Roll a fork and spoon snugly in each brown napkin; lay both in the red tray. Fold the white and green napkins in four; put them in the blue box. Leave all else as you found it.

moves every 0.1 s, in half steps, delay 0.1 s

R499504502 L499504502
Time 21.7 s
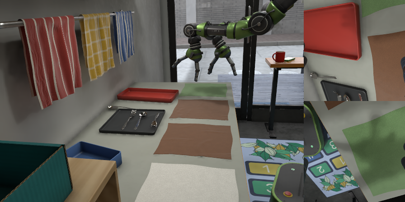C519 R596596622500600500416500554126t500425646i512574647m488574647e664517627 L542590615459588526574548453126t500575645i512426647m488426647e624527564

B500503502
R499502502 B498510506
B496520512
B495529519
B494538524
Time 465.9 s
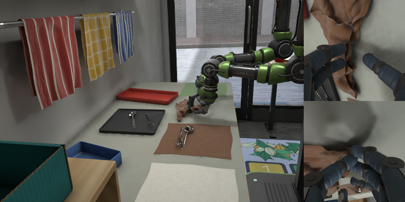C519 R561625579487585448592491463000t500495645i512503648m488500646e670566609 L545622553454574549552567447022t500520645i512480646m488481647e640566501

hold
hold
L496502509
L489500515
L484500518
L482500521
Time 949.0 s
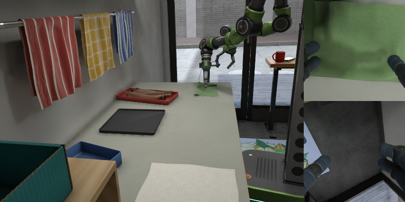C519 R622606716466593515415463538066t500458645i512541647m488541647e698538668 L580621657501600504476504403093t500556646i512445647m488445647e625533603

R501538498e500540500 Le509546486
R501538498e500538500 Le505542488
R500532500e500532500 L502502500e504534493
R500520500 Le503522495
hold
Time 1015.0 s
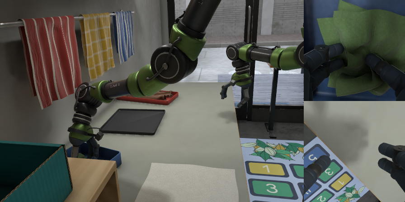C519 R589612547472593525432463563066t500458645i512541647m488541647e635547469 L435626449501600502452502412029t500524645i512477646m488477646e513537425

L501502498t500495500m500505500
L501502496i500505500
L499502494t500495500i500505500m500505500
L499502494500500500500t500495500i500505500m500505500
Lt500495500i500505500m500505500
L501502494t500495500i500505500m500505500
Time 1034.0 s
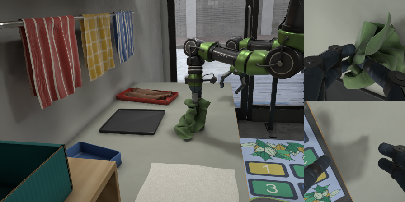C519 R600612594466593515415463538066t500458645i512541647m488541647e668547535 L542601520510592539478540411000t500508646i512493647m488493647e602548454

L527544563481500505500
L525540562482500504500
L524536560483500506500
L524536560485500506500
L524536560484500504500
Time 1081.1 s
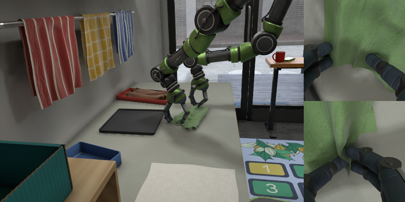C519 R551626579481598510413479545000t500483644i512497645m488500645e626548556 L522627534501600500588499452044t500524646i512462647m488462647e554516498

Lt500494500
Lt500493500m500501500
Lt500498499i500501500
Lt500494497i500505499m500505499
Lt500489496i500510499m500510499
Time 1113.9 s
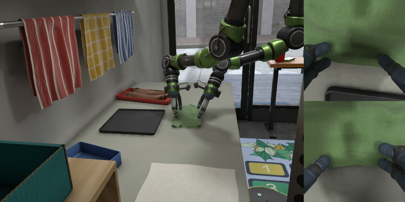C519 R552624549463591520526489596066t500458646i512541647m488541647e659545562 L524625555513599504478507403065t500542646i512460646m488460646e569541507

R501520506494502501500 L500520502494502501500
L500516502
hold
hold
hold
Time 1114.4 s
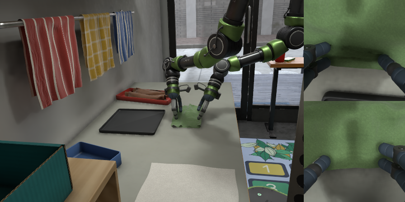C519 R552627549462591517527493596066t500458645i512541647m488541647e658545562 L524627555512599500477503403065t500542645i512460646m488460646e568540509

hold
R499508504 L500508502t500501500
Rt500504500i500496500m500496500 L500510502t500496500i500504500m500504500
Rt500505500i500495500m500495500 Lt500495500i500505500m500505500
R501508504
Rt500505500i500495500m500495500 Lt500495500i500505500m500505500
Rt500505500i500495500m500495500 Lt500495500i500505500m500505500
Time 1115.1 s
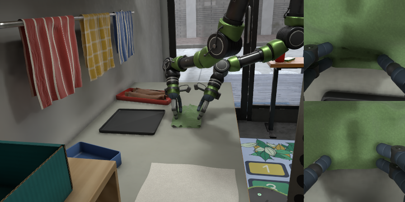C519 R552627549462591517527494596061t500459645i512537647m488537647e658545562 L524627555512599499477502403060t500541645i512464646m488462646e568540510

Ri500495500m500495500 Li500505500
Rt500500501i500495500m500495500 Lt500499500i500505500m500505500
Ri500495500m500495500 Li500505500
Ri500495500m500495500 Li500505500m500505500
Ri500495500m500495500 Lt500499500i500505500
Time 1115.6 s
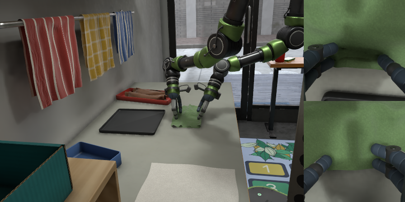C519 R552627549462591517527494596054t500460646i512530647m488531647e658545562 L524627555512599500477502403056t500541645i512471646m488465646e568540510

Ri500495500m500495500 Lt500499500i500505500m500500501
Ri500495500m500495500 Li500504500m500499500
Ri500495500m500494500 Lt500499500i500505500
Ri500495500 Li500504500
Rt500500499i500495500m500494499 Li500504500
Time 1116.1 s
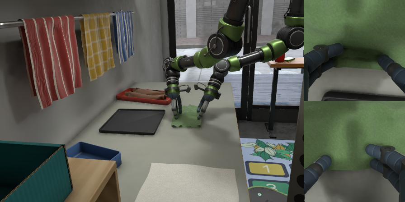C519 R552627550462591517527493596050t500459646i512523647m488529647e658545562 L524627555512599500477503403053t500541645i512477646m488465646e568540509

Ri500495500m500493499 Li500504500
Ri500495500 Li500504500
Ri500495500 Li500504500
Ri500495500 Li500504500
Ri500495500 Li500504500
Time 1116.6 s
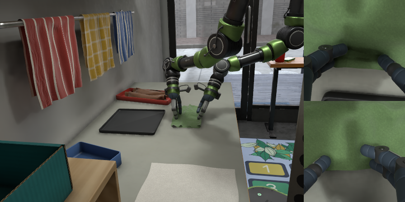C519 R552627550462591518527493596047t500458645i512516647m488528647e658545562 L524627555512599500477503403050t500541645i512483646m488465646e568540510

Ri500495500m500499500 Li500504500
Ri500495500 Li500504500
Ri500495500 Li500504500
Ri500495500 Li500505500
Ri500495500
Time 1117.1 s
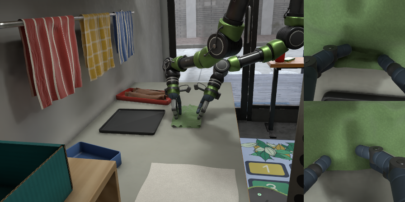C519 R552627550462591518527493596043t500459645i512509647m488529647e658545562 L524627555512599500477503403047t500541645i512488646m488465646e568540510

Ri500495500m500499500 Li500505500
Ri500494500 Li500505500
Ri500494500 Li500505500
Rt500506500i500496498m500495499 Li500505500
Rt500513499i500494496m500490498 Li500505500
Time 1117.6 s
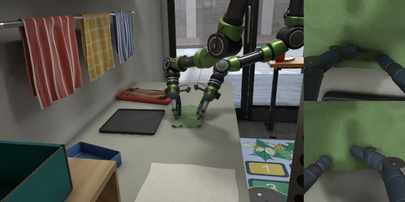C519 R552627550462591517527493596039t500459645i512502647m488529647e658545562 L524627555512599500477503403044t500541645i512495647m488465646e568540510

Rt500518497i500491494m500486496 Lt500499501i500501500
Rt500516497i500492496m500485497 Lt500492500i500504498m500505500
Rt500511497i500492497m500486497 Lt500486499i500507496m500510499
Rt500507499m500490499 Lt500482497i500509494m500513498
Rt500506500m500492499 Lt500483497i500509496m500512498
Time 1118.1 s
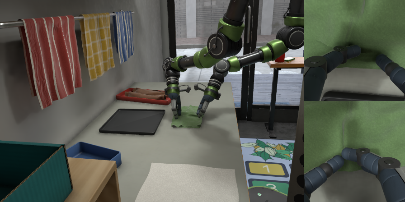C519 R552627550462591517527493596008t500478642i512491641m488515644e658545562 L524627555512599500477502403033t500536645i512501644m488469646e568540510

Rt500505500m500493499 Lt500487497i500508497m500511498
Rt500505499m500493499 Lt500492498i500505499m500509499
Rt500505499m500493499 Lt500494499m500509499
Lt500494500i500502500m500507500
Rm500494499 Lm500506500
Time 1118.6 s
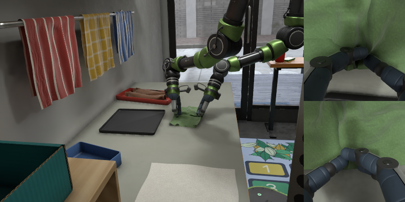C519 R552627550462591517527493596001t500483642i512491642m488510644e658545562 L524628555512599500477503403008t500520642i512509642m488482644e568540509

Rt500504498 Lt500494499
Rm500494498 Lt500493498m500504499
Rt500505499
Rt500504499
Lm500502500
Rt500504499i500497499
hold
Lt500494498
Rm500495499
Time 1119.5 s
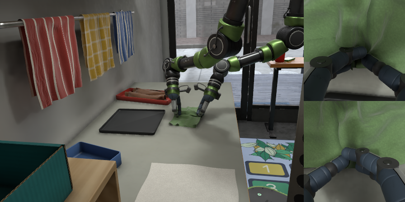C519 R552627550462591517527493596000t500484642i512492642m488508644e658545562 L524628555512599500477503403003t500518643i512507643m488489643e568540509

hold
hold
hold
Lm500501500
Rm500495498
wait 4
L499504504
R499496502502498500500 L499496504504500499500
R499486502506498499500 L501486504506498499500
R499478502508496498500 L500478502508496498500t500496499i500502498m500499500
R499474502510496498500t500500501i500500501m500501501 L502474501510496498500t500502501i500499500m500496501
R500472500510496498500t500496501i500503501m500505502 L500472502510496498500t500504502i500498501m500495502
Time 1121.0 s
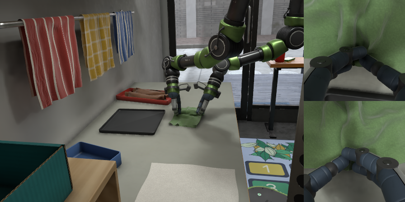C519 R552625550463591520525490596000t500484642i512492643m488503642e659545562 L524625555513599503478506403000t500515642i512507643m488490643e569541507

R500474500510496498500t500497501i500502501m500504502 L500474502510496498500t500502501i500499501m500497501
R499482502t500500499i500501500m500502501 L501482504t500503503i500494504m500498503
Rt500500502i500506503m500501503 Lt500500502i500490503m500501502
Ri500510503
Rm500499502 Lt500497501m500504501
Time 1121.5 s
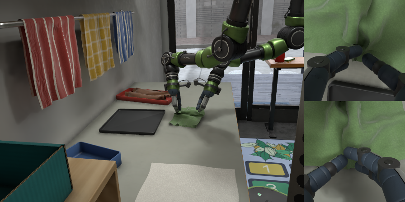C519 R552620549463590523523484596003t500482644i512496645m488508646e659545562 L524621555514599509480512403009t500519645i512500646m488486647e571542504

Rt500502501m500496500 Lt500496500m500505500
Rt500504501 Lt500495500m500506500
Rt500504500 Lt500495500m500506499
Rt500505500m500499500 Lt500495500m500506500
Rt500502500i500509500m500508500 Lt500501500i500491500m500495500
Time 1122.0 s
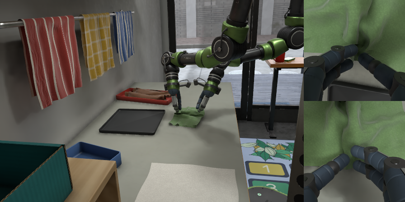C519 R551620549463590523523484596002t500485646i512504647m488504646e659545562 L524621555514599509480512403002t500513645i512496647m488493647e571542504

Rt500492500i500517500m500517500 Lt500510500i500482500m500485500
Rt500483500i500520500m500520500 Lt500519500i500477500m500480500
Rt500482500i500521500m500521500 Lt500518500i500479500m500480500
hold
R499502504498502500500 L499502504498502500500t500505500
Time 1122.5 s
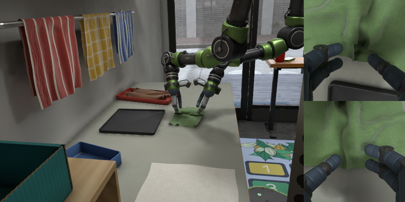C519 R551620549463590523523484596032t500474646i512522647m488522646e659545562 L524621555514599509480512403033t500527646i512476647m488477647e571542504

hold
hold
L501504504
hold
R500504502
R500504502498502500500 L499504504
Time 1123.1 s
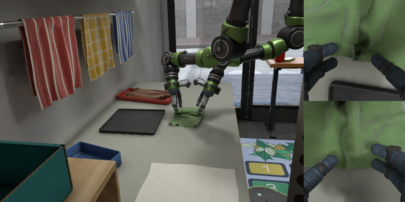C519 R551620550463590523524485596046t500468646i512531647m488531646e659545562 L524621555514599508479511403045t500532646i512469647m488469647e571542504

hold
L499504504498502500500
hold
hold
R499504504498500500500
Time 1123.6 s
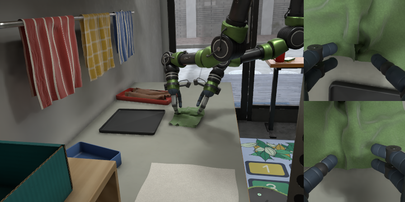C519 R551620549463590523525486596046t500468646i512531647m488531646e659545562 L524621556514599507478510403045t500532646i512469647m488469647e571542504

R499508504 L499508504498500500500
R499514504496502501500 L499514504496500501500
R499518502494502501500 L499520504494502501500
R499522502494502501500 L499522504494502501500
R500524502492502502500 L501524504494502501500
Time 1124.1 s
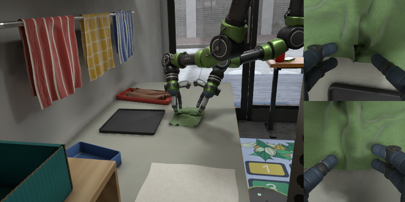C519 R551622549463590521526488596046t500468646i512531647m488531646e659545562 L524623556514599505478508403045t500532646i512469647m488469647e570541506

R500524502 L501524504494502501500
R500522502494500501500 L501524504494502501500
R500522502494500501500 L499522504494502501500
L501518504
R501512504 L501512504496500501500
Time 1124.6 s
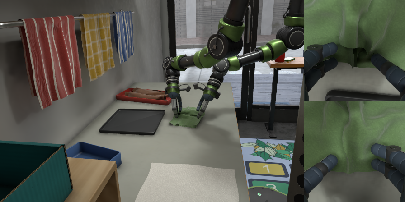C519 R551626549462591518526492596046t500468646i512531647m488531646e658545562 L524627556513599501476504403045t500532646i512469647m488469647e568540509

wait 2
L500506502
hold
Lm500499500
hold
Rt500505500i500495500m500495500 Lt500495500i500505500m500505500
hold
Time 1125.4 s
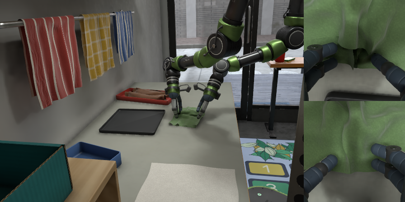C519 R551627549462591517526493596046t500468646i512531647m488531646e658545562 L524627556512599500476502403046t500532645i512469647m488469647e568540510

Li500505500
Rt500505500i500495500m500496500 Lt500495500i500505500m500505500
Rt500505500i500495500m500496500 Lt500495500i500505500m500505500
Rt500505500i500495500m500495500 Lt500495500i500505500m500505500
Rt500505500i500495500 Lt500495500i500505500m500506500
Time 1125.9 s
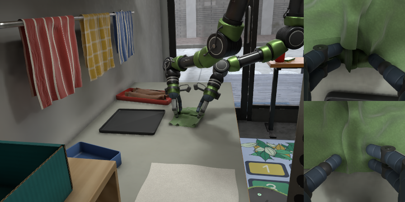C519 R551627549462591517526493596033t500474646i512523647m488526646e658545562 L524627556512599500476502403035t500527646i512477647m488474647e568540510

Rt500505500i500495500m500495500 Lt500494500i500505500m500506500
Rt500505500i500495500m500495500 Lt500494500i500505500
Rt500505500i500495500m500495500 Lt500494500i500505500m500507499
Rt500505500i500495500m500499500 Lt500494500i500505500
Rt500505500i500495500 Lt500494500i500505500m500507499
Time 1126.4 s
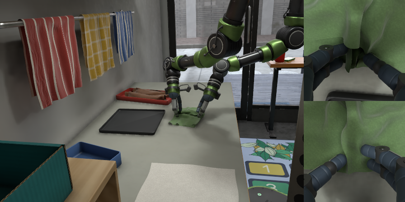C519 R551627550462591518526493596023t500481646i512517647m488525647e658545562 L524627556512599500476503403024t500521646i512483647m488477647e568540510

Rt500505500i500495500 Lt500494500i500505500m500506500
Rt500505500i500495500m500499500 Lt500494500i500505500m500505500
Rt500506500i500495500 Lt500494499i500505500m500505500
Rt500506500i500495500m500499500 Lt500493499i500505500m500506500
Rt500506500i500495500 Lt500494500i500505500m500505500
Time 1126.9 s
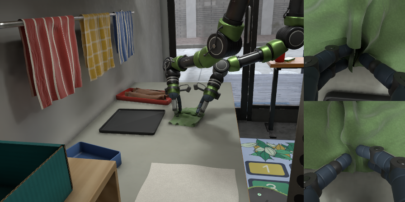C519 R551627549462591517526492596012t500489646i512510647m488526647e658545562 L524627556512599500476502403009t500514646i512490647m488486647e568540510

Rt500506500i500494500 Lt500495500i500506500m500505500
Rt500506500i500494500 Lt500494500i500506500m500505500
Rt500507499i500493499 Lt500493499i500507499m500506499
Rt500505498i500495498m500497499 Lt500498499i500507499m500507499
Rt500513493i500488494m500490497 Li500504498m500507499
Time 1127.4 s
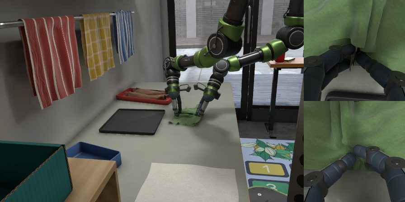C519 R551627549462591517526493596005t500494647i512507648m488525647e658545562 L524627556512599500476503403002t500510647i512493649m488489648e568540510

Rt500520488i500482491m500483495 Lm500507499
Rt500522487i500480490m500483495 Lm500507499
Lm500508499
hold
Lm500508499
Lt500489496i500509497m500509496
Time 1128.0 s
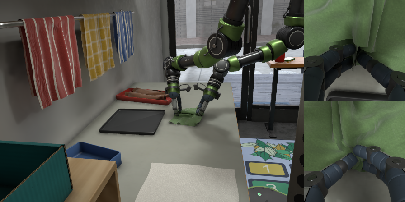C519 R551627549462591517526493596000t500496646i512507648m488517645e658545562 L524627556512599500476503403002t500512647i512494648m488492648e568540510

Lt500482491i500515493m500515492
Lt500476487i500520490m500520489
Lt500476487
hold
hold
hold
